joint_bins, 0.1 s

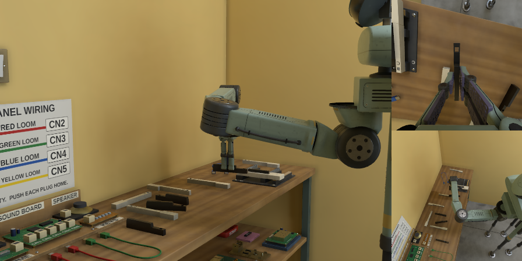R joints -11 100 83 99 79 95 96, 620 -322 98, 1 0 -100, 10 100 1, 11. Torso joints 618. Base. Camera 316 1278 440, 25 -96 -14, -97 -26 0

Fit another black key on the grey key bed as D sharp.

134 130 130 125 126 126 94 1 128 128 128 128
